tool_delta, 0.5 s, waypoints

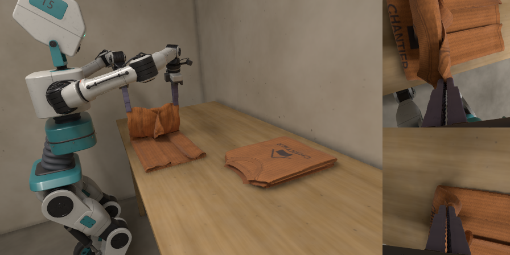R -111 293 1277, -8 97 24, 31 25 -92, 4. L -338 291 1214, 10 94 -32, 29 -34 -90, 4. Base. Camera 1284, -3 32 95, 99 10 0

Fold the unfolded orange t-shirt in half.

R498452512500497490497 L497474491499504490496 B500500454
